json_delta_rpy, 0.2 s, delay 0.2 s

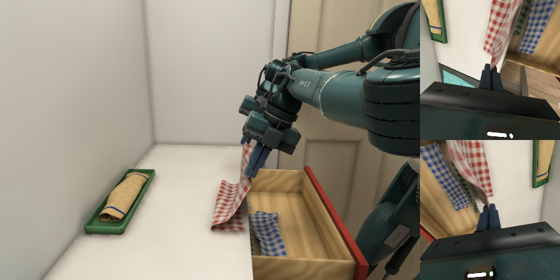R 468 -120 942, 39 -1 -92, 92 -1 39, 2. L 455 85 943, 37 1 -93, -93 0 -37, 2. Base. Camera 481 665 1208, 11 -94 -32, -99 -11 0

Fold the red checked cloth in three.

{"right": {"position": {"x": 16.8, "y": 0.3, "z": 6.4}, "grip": 0.00}, "left": {"position": {"x": 17.4, "y": 0.0, "z": 6.8}, "grip": 0.00}}
